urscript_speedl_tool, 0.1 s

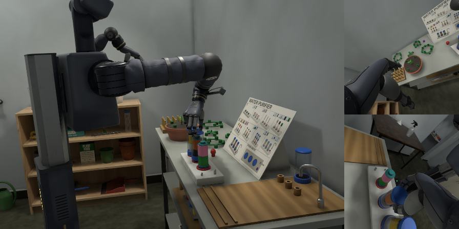R 92 338 1259, 0 100 0, -51 0 -86, 49, tips 15 15 124, 24 80 125, 6 80 125, -10 40 63, -21 39 57. L -211 75 1645, 0 100 0, -94 0 -35, 96, tips 15 12 123, 21 -106 124, 4 -106 125, -13 -107 122, -28 -104 102. Base. Camera 502, -1 20 98, 100 5 0

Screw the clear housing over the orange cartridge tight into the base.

speedl(in_tool([0.001, 0.007, 0.005, -0.01, -0.02, 1.93]), a=5) # right
rq_move(164) # right
set_thumb([0.000, 0.000, 0.000]) # right
set_index([0.000, 0.000, 0.000]) # right
set_middle([0.000, 0.000, 0.000]) # right
set_ring([0.000, 0.000, -0.014]) # right
set_little([0.000, 0.000, 0.000]) # right
speedl(in_tool([0.000, 0.000, 0.000, 0.00, 0.00, 0.00]), a=5) # left
rq_move(0) # left
set_thumb([0.000, 0.000, 0.000]) # left
set_index([0.000, 0.000, 0.000]) # left
set_middle([0.000, 0.000, 0.000]) # left
set_ring([0.000, 0.000, 0.000]) # left
set_little([0.000, 0.000, 0.000]) # left
set_base([0.000, 0.000, 0.00])
